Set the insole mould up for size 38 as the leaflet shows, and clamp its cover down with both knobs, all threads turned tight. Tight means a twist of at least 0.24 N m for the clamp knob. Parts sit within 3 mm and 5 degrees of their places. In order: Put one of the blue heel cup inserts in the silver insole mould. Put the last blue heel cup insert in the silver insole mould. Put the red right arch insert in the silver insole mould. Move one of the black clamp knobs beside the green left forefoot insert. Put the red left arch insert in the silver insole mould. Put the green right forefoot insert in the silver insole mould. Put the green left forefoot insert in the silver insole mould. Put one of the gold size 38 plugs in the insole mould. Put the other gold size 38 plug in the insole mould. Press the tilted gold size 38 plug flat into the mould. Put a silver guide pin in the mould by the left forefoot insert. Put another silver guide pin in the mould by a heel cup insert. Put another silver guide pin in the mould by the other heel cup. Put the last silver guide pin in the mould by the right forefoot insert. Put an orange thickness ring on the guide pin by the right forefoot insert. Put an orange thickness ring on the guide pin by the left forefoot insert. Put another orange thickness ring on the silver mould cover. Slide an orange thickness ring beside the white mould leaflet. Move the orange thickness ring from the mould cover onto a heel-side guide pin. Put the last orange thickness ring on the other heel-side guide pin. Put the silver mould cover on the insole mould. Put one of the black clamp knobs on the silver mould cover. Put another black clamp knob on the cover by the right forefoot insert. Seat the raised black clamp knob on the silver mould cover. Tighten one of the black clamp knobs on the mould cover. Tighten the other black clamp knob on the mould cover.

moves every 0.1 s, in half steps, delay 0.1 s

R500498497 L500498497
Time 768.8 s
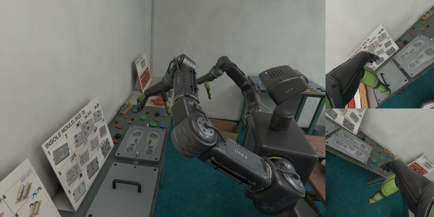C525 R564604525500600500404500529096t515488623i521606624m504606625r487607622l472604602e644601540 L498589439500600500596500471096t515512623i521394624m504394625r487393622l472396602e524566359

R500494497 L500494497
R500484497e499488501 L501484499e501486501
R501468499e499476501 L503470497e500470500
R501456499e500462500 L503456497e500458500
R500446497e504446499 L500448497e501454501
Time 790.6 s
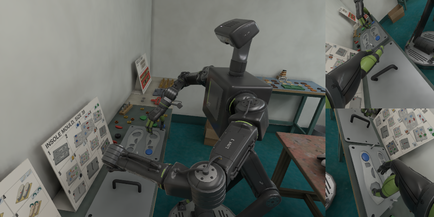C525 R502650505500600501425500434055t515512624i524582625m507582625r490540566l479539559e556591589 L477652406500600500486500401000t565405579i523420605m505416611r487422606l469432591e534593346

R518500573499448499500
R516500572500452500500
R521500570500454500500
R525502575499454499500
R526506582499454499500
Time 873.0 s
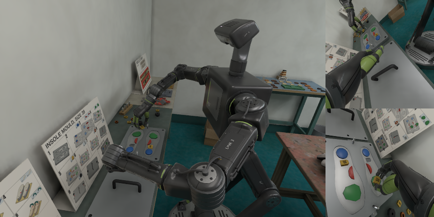C525 R478649506501600500410500456022t515528625i523566626m506563625r490540563l479539556e538592582 L476652406500600500486500401000t565405579i523420605m505416611r487422606l469432591e534593346

R457504402501576501500e394592388
R459518405500572500500
R469534421500560500500
R485544451503540500500
R497542481503520500500
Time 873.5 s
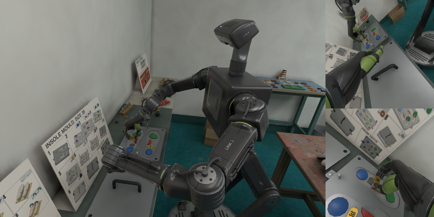C525 R469655485500600499400500508022t516528625i523566626m506563625r490540563l479539556e519609559 L476652406500600501486501401000t565405579i523420605m505416611r487422606l469432591e534593346

R501526499501508501500
hold
hold
hold
hold
hold
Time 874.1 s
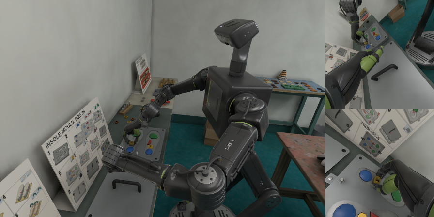C525 R468659484500600500401500514022t516528625i523566626m506563625r490540563l479539556e518614554 L476652406500600501486501401000t565405579i523420605m505416611r487422606l469432591e534593346

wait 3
R503498503
hold
R503498503
hold
hold
R503504503500508500500
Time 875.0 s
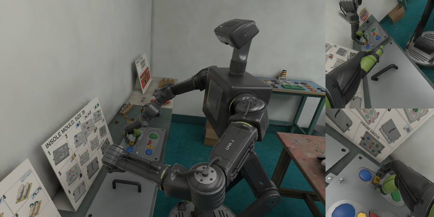C525 R468659485500600500401500514022t516528625i523566626m506563625r490540563l479539556e519614554 L476652406500600501486501401000t565405579i523420605m505416611r487422606l469432591e534593346

R503508506500514500500
R504510504
R501508501
hold
hold
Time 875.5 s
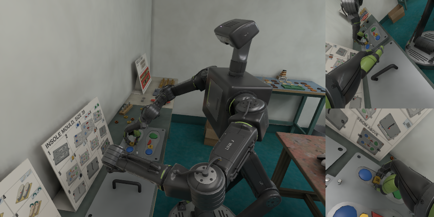C525 R468662485500600500402500520022t516528625i523566626m506563625r490540563l479539556e519615553 L476652406500600501486501401000t565405579i523420605m505416611r487422606l469432591e534593346

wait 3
R503494500
R503492500500502500500
R503496500
R501502501
hold
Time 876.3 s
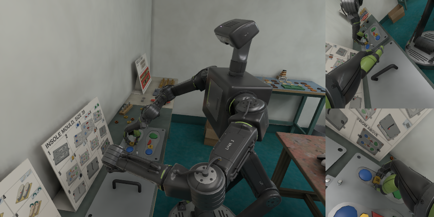C525 R469661485500600500402500521022t516528625i523566626m506563625r490540563l479539556e519615553 L476652406500600501486501401000t565405579i523420605m505416611r487422606l469432591e534593346

R501500501t499503499m500499500
hold
hold
hold
R503500500t500501500i500499500m500499500
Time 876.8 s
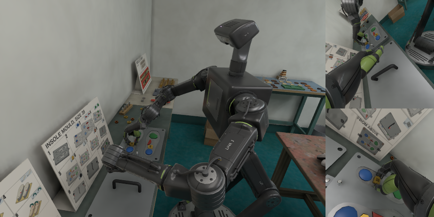C525 R468662485500600500402500521022t515528624i523565626m506563626r490540563l479539556e519615553 L476652406500600501486501401000t565405579i523420605m505416611r487422606l469432591e534593346

Rt501500500i500501500m500499500
Rt500498500i500502500m500502500
R501494501t500496500i500504500m500505500
R503480500t500492500i500507500m500510500r500500501l500500501e493488504
R510468502i500505500m500507500r500500502l500500502
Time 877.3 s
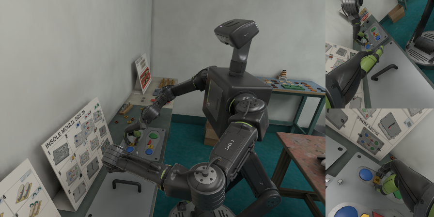C525 R469662485500600500402500521026t515526624i523568626m506566626r490540563l479539556e519616553 L476652406500600501486501401000t565405579i523420605m505416611r487422606l469432591e534593346

R542466505t500497500m500504499
R579472504r500500502l500500502
R606484507t500501500
R617494507499500499500l501500501e525516515
R610502506e524518511
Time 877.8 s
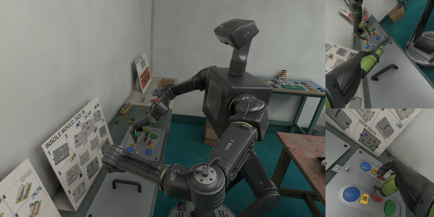C525 R483655486499600500402499521037t515520624i523573626m506573625r490540565l478539559e521615556 L476652406500600501486501401000t565405579i523420605m504416611r487422606l469432591e534593346

R592510506e522520504
R556524503
R523532501
R506522500
R503508500
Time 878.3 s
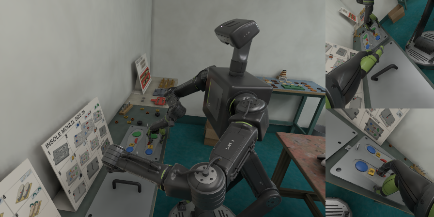C525 R502660487500600500402500521037t515521624i523573626m506573625r490540566l479539559e527620557 L477652406500600501486501401000t565405579i523420605m505416611r487422606l469432591e534593346

R502498496
R500498492
R501498489
R501498489
hold
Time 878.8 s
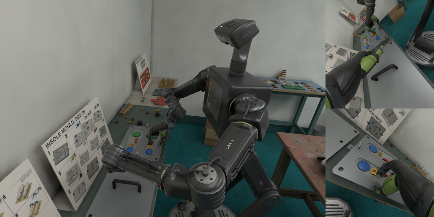C525 R502661485500600500402500521037t515521624i523573626m506573625r490540566l479539559e526621556 L477652406500600501486501401000t565405579i523420605m505416611r487422606l469432591e534593346

Ri501500500
R500494500
R501488501
R503472503i501500500
R503458503
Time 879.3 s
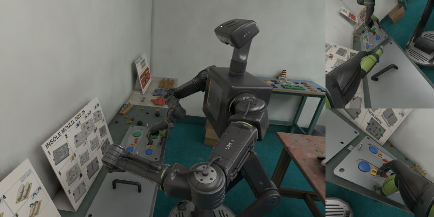C525 R502660485500600500402500521037t515521624i524572626m506573625r490540566l479539559e526621555 L476652406500600501486501401000t565405579i523420605m505416611r487422606l469432591e534593346

R501456501
R501464501e483486494
R501478501
hold
hold
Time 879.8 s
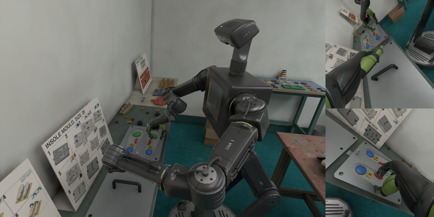C525 R502651485500600500402500521037t515521624i524572626m506573625r490540566l479539559e523619554 L476652406500600501486501401000t565405579i523420605m505416611r487422606l469432591e534593346

hold
hold
R490498525t500505500i500494500m500495500
R479498554
R468498583500502500500t500505500m500495500
R460498601t500503499i499498499m500499499
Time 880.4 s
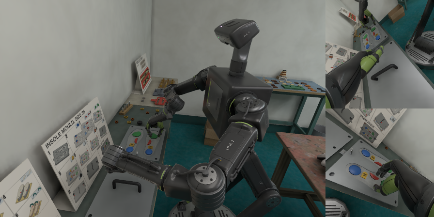C525 R499651492500600500402500521028t515525624i524567626m506568625r490540566l479539559e525616560 L476652406500600501486501401000t565405579i523420605m505416611r487422606l469432591e534593346

R456498613t500503500i500498500m500499500r500500499l500500499e569420600
R456498615i500499500r499500500l500500499e574416587
R455498614501502501500t500501500r500500499l500500499e572422570
R455498614t500499500i500501500r500500501l500500501
R453496612499502501500
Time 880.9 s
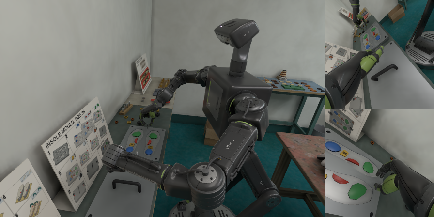C525 R487651522500600500403500523023t515528624i524565625m506567625r490540565l479539559e543596584 L477652406500600501486501401000t565405579i523420605m505416611r487422606l469432591e534593346

R455496614499504501500
R456498613
R456498613500502500500
R455498614
R453496612501502501500
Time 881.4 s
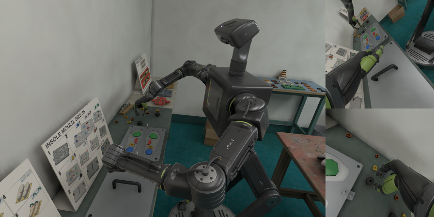C525 R474650553501600499403501525024t515527624i524566625m506567625r490540566l479539560e557582591 L477652406500600501486501401000t565405579i523420605m505416611r487422606l469432591e534593346

R455496611501504501500
R456496613
R458498611503502500500
R456498610503502500500
R455498611
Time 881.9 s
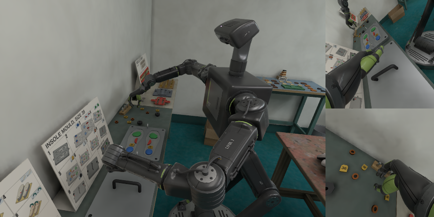C525 R462650583501600500404501527024t515527624i524566625m506567625r490540566l479539560e558581592 L476652406500600501486500401000t565405579i523420605m505416611r487422606l469432591e534593346

R456496610501502501500
R461498600
R466502585501502501500
R477510558
R490516531501502499500e471512486
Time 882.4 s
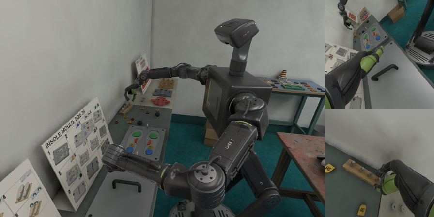C525 R451651610500600499404500528024t515527624i524566625m506567625r490540566l479539560e548587588 L476652406500600500486500401000t565405579i523420605m505416611r487422606l469432591e534593346

R498512510
R501502501503500500500
hold
hold
hold
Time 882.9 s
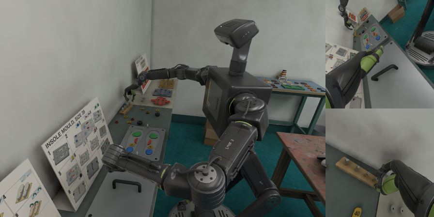C525 R450653613500600500404500529024t515527624i524566625m506567625r490540566l479539560e544589586 L477652406500600501486500401000t565405579i523420605m505416611r487422606l469432591e534593346

hold
hold
R502496496
R500494494
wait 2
R503498497
hold
R499502501t500505500i500495500m500495500
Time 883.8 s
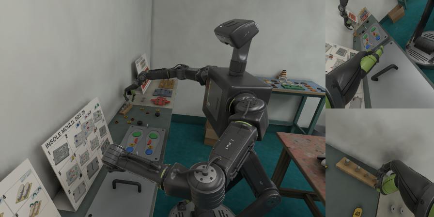C525 R449653612500600500404500529024t515527624i524566625m506567625r490540566l479539560e544589586 L476652406500600500486500401000t565405579i523420605m505416611r487422606l469432591e534593346

R491508505
R491516505t500505500i500494500m500495500
R497522503t500504500i500494500m500495500
R501520499t500504500i500494500m500495500
Rt500504500i500494500m500495500
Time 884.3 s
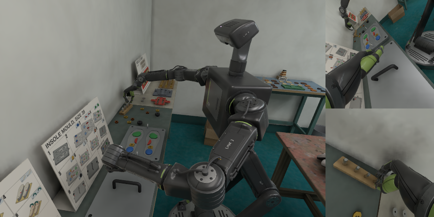C525 R448657613500600500404500529012t515533624i524559626m506561625r490540566l479539560e541592584 L476652406500600500486500401000t565405579i523420605m505416611r487422606l469432591e534593346

Rt500504500i500494500m500495500
Rt500501500i500497500m500499500
Rt500505498i499498498m500498498r500500499l500500499
Rt501508497i499498498m500498498r500500497l500500497
Rl501500497
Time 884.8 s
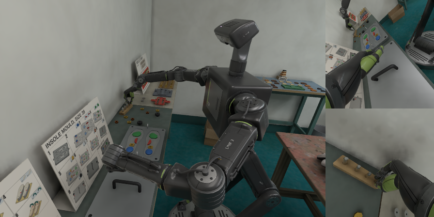C525 R448658613500600500404500529005t515535625i524553626m506557625r490540566l479539559e541592584 L477652406500600501486500401000t565405579i523420605m505416611r487422606l469432591e534593346

Rt501507498i499496499m500495498r500500497
R503488497r500500497l501501498
R501472499l500500498
R502454493t500507498r500500497l500500498
R504440480m500496499l500500498
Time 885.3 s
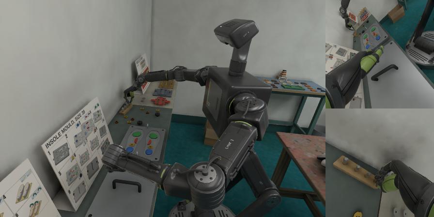C525 R448655613500600500404500529003t515537624i524553625m506556625r490540561l479540555e542590585 L476652406500600500486500401000t565405579i523420605m505416611r487422606l469432591e534593346

R511440452500502500500
R518454413500504500500i499497499r500501498l500501498
R526470385499504501500
R528484373499504501500
R528494373500506500500r499502499l500501500
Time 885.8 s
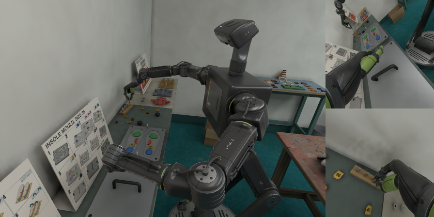C525 R451644596500600500405500531003t515537624i524553625m506557626r490541558l479541552e550584589 L477652406500600500486500401000t565405579i523420605m505416611r487422606l469432591e534593346

R526498371499506499500
R526498371497506500500
R526498374e474512489
R526498374500504500500
R526496371500506500500
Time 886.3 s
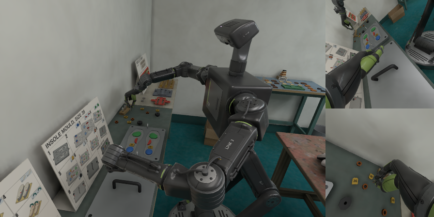C525 R458644563500600500407500535003t515537624i524553625m506557626r490542557l478541552e549585589 L476652406500600500486500401000t565405579i523420605m505416611r487422606l469432591e534593346

R527506378499506499500
R522520394t501507498m500495497
R518532422499502499500
R511538458
R506530486
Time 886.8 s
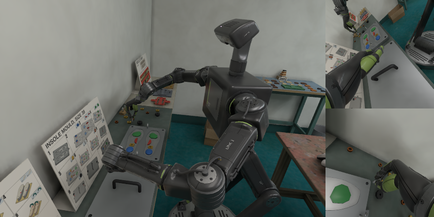C525 R463648534500600500408500539003t515537624i524553625m507556625r490542557l478541552e538595581 L476652406500600501486501401000t565405579i523420605m505416611r487422606l469432591e534593346

R504516499
hold
hold
hold
hold
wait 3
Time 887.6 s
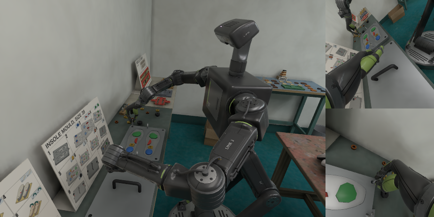C525 R464653532500600500408501539003t515537624i524553625m507556625r490542557l478541552e537597580 L476652406500600501486501401000t565405579i523420605m505416611r487422606l469432591e534593346

hold
R501498501
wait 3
R503500497501500504500
R504502496501500507500
R504504496500500506500e500498500
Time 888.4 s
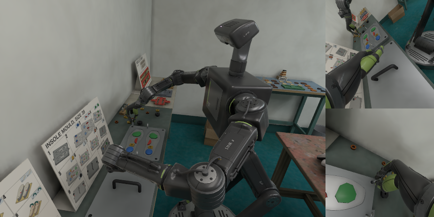C525 R464653532499600500408499539003t515537624i524553625m507556625r490542557l478541552e537597581 L476652406500600501486501401000t565405579i523420605m505416611r487422606l469432591e534593346

R501506499
R500506500
R501510499
R501512499
R503516500
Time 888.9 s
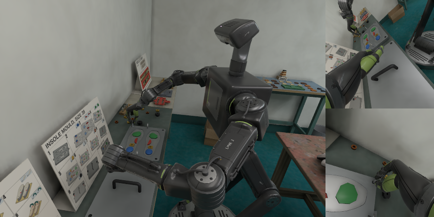C525 R464655532497600500408497539003t515537624i524553625m507556625r490542557l478541552e538597580 L476652406500600501486501401000t565405579i523420605m505416611r487422606l469432591e534593346

R503514500
R503510500
hold
R501500499
Ri500498499m499495498
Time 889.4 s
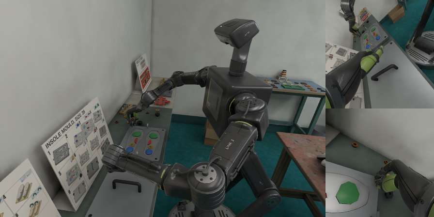C525 R464659532497600500408497539003t516536624i524553625m507556625r490542557l478541552e538599580 L476652406500600501486501401000t565405579i523420605m505416611r487422606l469432591e534593346

hold
R503498500
hold
hold
Rt500505499i499498500m500497499
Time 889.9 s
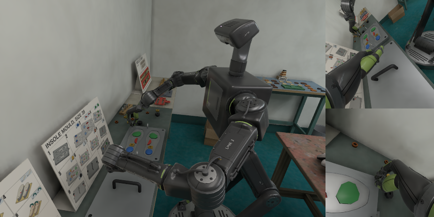C525 R464659532497600500408497539003t516537624i524553625m506556625r490542557l478541552e538599580 L476652406500600501486501401000t565405579i523420605m505416611r487422606l469432591e534593346

R501492499t500502500i500499500m500499500
R501478499t500499500i500501500m500501500
R500464503t500497500i500503500m500503500
R495454521500504500500t500495500i500506500m500505500
R489454542500508500500t500490500i500512500m500509500r500499504l500499502
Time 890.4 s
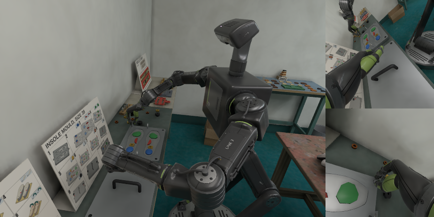C525 R464654532497600500408497540008t515534624i524556626m506559625r490542557l478541552e538596581 L476652406500600501486501401000t565405579i523420605m505416611r487422606l469432591e534593346

R481466577501512499500t500494500m500507500l501498505
R473480608500516497500
R468492623499520499500r500500502l500500503
R467498624500522500500i499500500r500500502l500500502
R468498623501522499500r500500502e505486506
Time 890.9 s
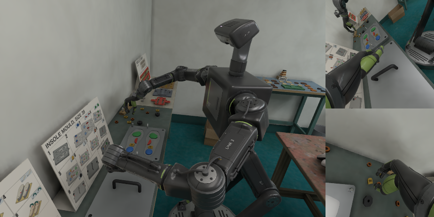C525 R458648554498600500414499551024t515527624i524567626m506566625r490541562l479540557e543591585 L477652406500600501486501401000t565405579i523420605m505416611r487422606l469432591e534593346

R470498622501522499500r500500502e500488503
R468496623500522500500r500500502l500500501e493494498
R469498620501522499500
R472498612501520499500r500499501
R477500597501514499500r500499501
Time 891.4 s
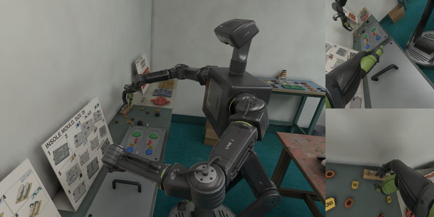C525 R449648588500600500426500567024t515527624i523566626m506567625r490541565l478540559e543589585 L476652406500600501486500401000t565405579i523420605m505416611r487422606l469432591e534593346

R484504569501508501500
R491510538501504501500
R498508513
hold
hold
